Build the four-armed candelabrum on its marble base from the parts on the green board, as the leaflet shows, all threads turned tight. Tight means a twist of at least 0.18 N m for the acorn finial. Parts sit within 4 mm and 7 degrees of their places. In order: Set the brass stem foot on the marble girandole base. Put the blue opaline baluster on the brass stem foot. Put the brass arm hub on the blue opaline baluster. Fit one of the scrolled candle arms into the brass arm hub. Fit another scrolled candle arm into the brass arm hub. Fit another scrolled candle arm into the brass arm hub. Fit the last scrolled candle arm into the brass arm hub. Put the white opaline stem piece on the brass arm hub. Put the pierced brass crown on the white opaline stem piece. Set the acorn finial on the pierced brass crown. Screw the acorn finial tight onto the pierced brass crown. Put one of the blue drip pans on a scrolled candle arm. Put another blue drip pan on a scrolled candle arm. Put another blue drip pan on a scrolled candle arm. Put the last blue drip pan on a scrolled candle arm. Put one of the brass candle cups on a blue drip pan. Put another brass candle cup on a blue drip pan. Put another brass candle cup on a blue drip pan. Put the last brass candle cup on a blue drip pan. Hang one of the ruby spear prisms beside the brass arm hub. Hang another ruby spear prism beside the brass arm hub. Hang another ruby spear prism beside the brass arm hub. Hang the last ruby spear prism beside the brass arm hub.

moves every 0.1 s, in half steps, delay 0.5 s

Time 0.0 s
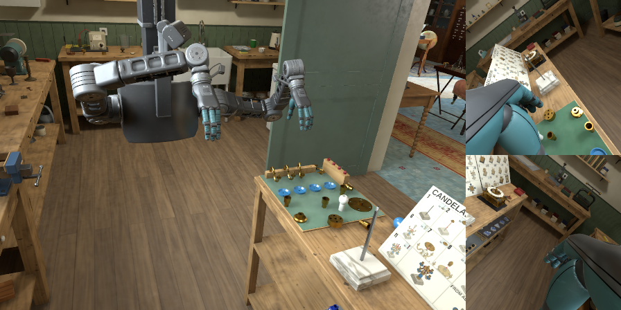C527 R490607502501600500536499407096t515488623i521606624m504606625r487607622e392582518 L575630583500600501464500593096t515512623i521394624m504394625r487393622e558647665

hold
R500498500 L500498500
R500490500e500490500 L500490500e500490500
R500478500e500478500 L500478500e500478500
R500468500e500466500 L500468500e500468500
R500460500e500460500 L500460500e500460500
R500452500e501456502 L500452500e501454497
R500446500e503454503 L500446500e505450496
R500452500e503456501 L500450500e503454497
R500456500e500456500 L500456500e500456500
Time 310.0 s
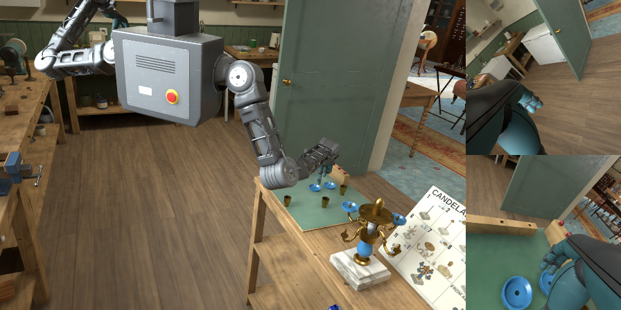C527 R612696585499600500542500591066t515506624i524587625m506588626r490540566e547640493 L375573667499600500457500410096t515512623i521394624m504394625r487393622e326590597

R485546512
R485550512
R493544509
R497538503
R498526501
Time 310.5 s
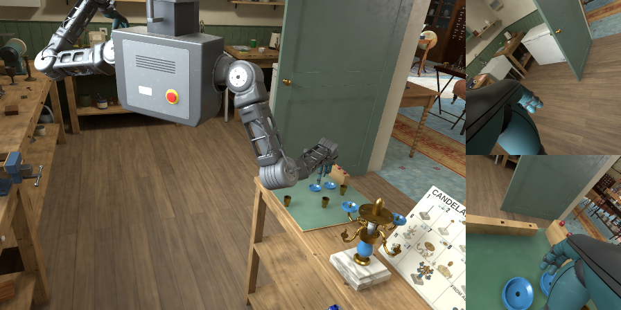C527 R612697585500600500542500591066t515506624i524587625m506588626r490540566e547641493 L375573667499600500457500410096t515512623i521394624m504394625r487393622e326590597

hold
hold
R500500500
hold
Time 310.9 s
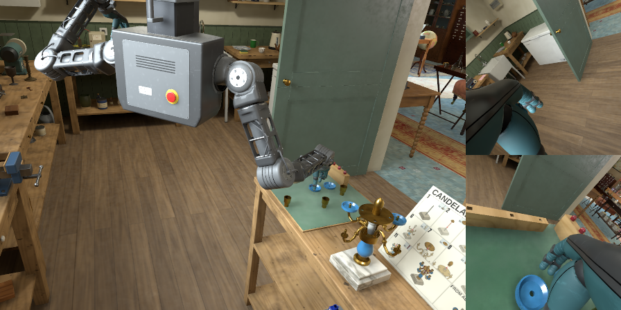C527 R609706588499600500542500591066t515506624i524587625m506588626r490540566e545643497 L375573667499600500457500410096t515512623i521394624m504394625r487393622e326590597

Rt500505500i500495500m500495500
R500500500501500502500
Ri500495500m500495500
Rt500504500i500495500m500495500
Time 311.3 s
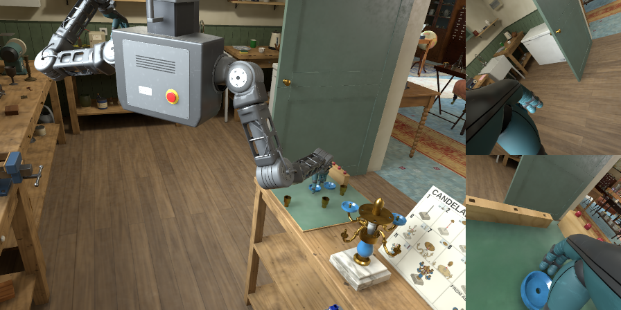C527 R609709588500600500542500591066t515506624i524587625m506588626r490540566e545643497 L375573667499600500457500410096t515512623i521394624m504394625r487393622e326590597

Rt500504500i500495500m500495500
Rt500504500i500495500m500494500
Rt500499500i500495500m500494500
Rt500501500i500499500m500499499
Rt500507500i500499500m500499499r500500499
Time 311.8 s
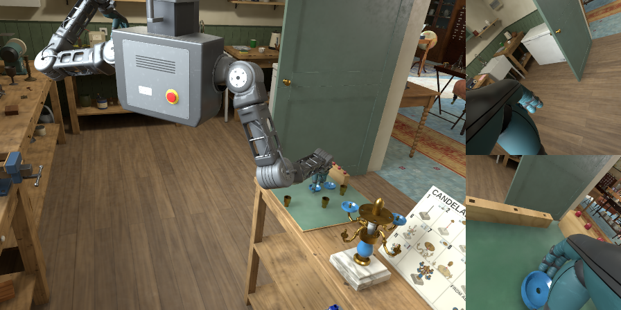C527 R609709588499600500542500591056t515511624i524582625m506583626r490540566e545643497 L375573667499600500457500410096t515512623i521394624m504394625r487393622e326590597

Rt501513499i499498500m500498499r500500497
Rt501513498i499496499m500495499
Rt501512498i499493499m500493499r500500497
Rr500500497
hold
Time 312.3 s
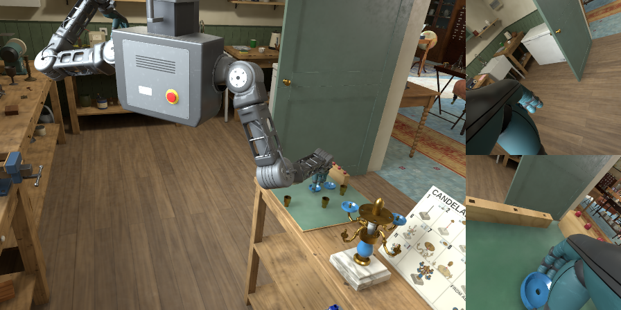C527 R609709588499600500542500591051t515511625i524577625m506577626r490540566e545643497 L375573667499600500457500410096t515512623i521394624m504394625r487393622e326590597

R499484498t500512499r500500497
R501458497
R517436483500502500500r500501497e505490481
R542424460500506500500
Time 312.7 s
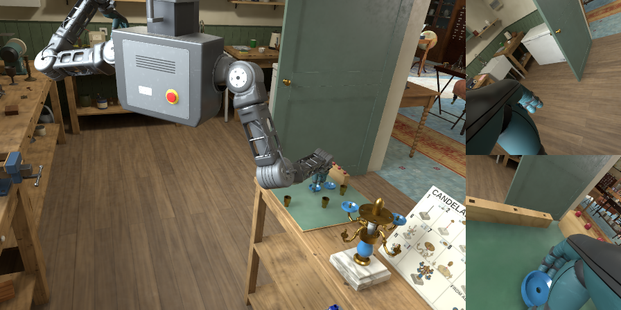C527 R609709588499600500542500591048t515515624i524578625m506578625r490540562e545643497 L375573667499600500457500410096t515512623i521394624m504394625r487393622e326590597

R560422438500508500500
R568422426500510500500r500501499
R568426422501510502500
R563426420501510502500
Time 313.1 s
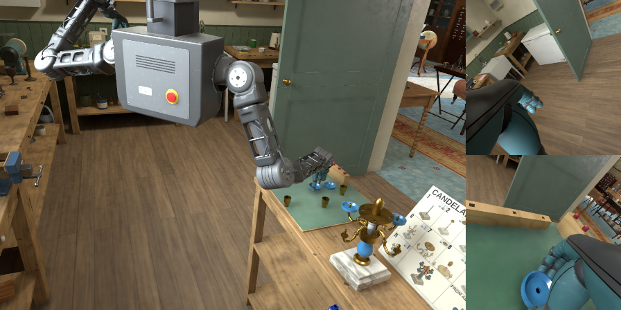C527 R609706587499600500542500591048t515514624i524577625m506577626r490540559e545643496 L375573667499600500457500410096t515512623i521394624m504394625r487393622e326590597

R559426415500510500500
R555426410500510500500
R550428408500510500500
R546428405500510500500
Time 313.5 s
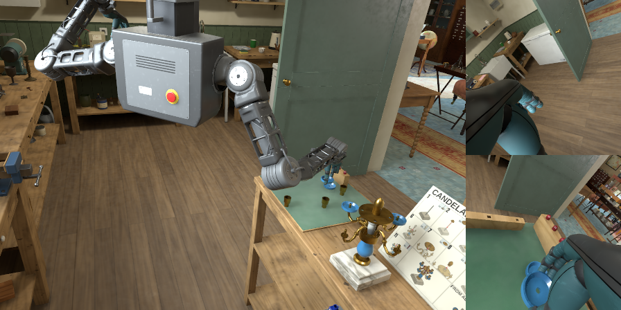C527 R620690576499600501547500589048t515514624i524577625m506577626r490542557e549638489 L375573666499600500457500410096t515512623i521394624m504394625r487393622e326590597

R539430403500510500500
R534430401501510502500
R529430398501510502500
R526430395500510500500
